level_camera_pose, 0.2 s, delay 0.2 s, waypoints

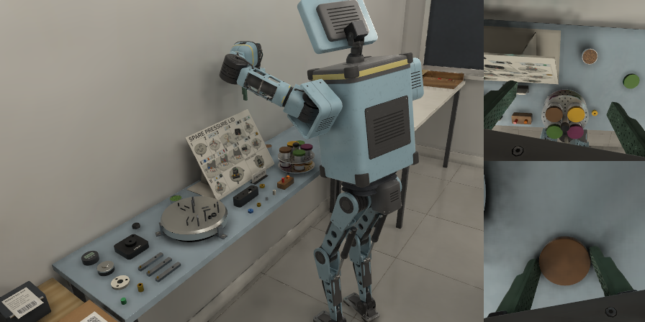R 505 880 2322, -6 100 -6, -64 1 77, 61. L 23 558 1902, 0 100 0, 76 0 66, 110. Base. Camera 895, -3 43 90, 100 7 0
R626720830494600494436501577061 L506639725500600500576500566110 B500500500

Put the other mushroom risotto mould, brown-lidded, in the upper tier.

R626719830495600494436501577047 L506639725500600499576501565110
